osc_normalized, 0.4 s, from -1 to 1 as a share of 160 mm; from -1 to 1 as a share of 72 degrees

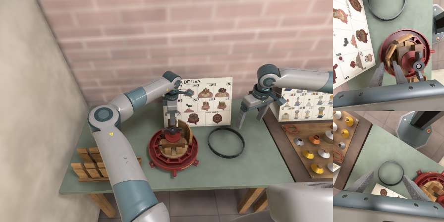R 546 -210 248, 0 0 -100, -24 97 0, 108. L 682 134 182, 0 0 -100, -99 13 0, 32. Base. Camera 30 228 925, 70 -7 -71, -15 -99 -5

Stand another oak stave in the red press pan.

[0.000, 0.000, 0.000, 0.000, 0.000, 0.000, -0.68, -0.019, 0.034, 0.250, 0.000, 0.001, 0.014, 0.50, 0.000, 0.000, 0.000]
